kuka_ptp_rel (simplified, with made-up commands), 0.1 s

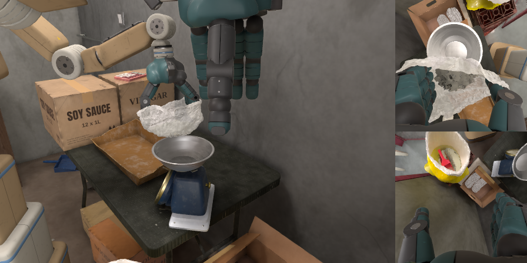R joints 73 28 41 17 -112 -79, 715 -361 1260, 5 -8 -100, 23 97 -6, 156, tips 0 -96 181, 43 93 184, 14 93 184, -14 93 184, -43 93 184. L joints 44 -2 75 11 -110 30, 616 81 1066, 7 -14 -99, -98 -22 -3, 131, tips 0 76 184, 43 -81 185, 14 -81 185, -14 -81 185, -43 -81 185. Torso joints 709. Camera 642 -774 1392, 7 91 -41, 100 -7 1

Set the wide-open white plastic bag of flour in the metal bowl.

R: PTP_REL {A1 -0.02, A2 -0.03, A3 0.09, A4 -0.01, A5 -0.06, A6 0.04}
L: PTP_REL {A1 3.21, A2 -1.00, A3 -5.23, A4 0.09, A5 2.09, A6 1.90}
L: GRIP(141.0)
L: SET_thumb({thumb_x 0.0, thumb_y 1.8, thumb_z -0.3})
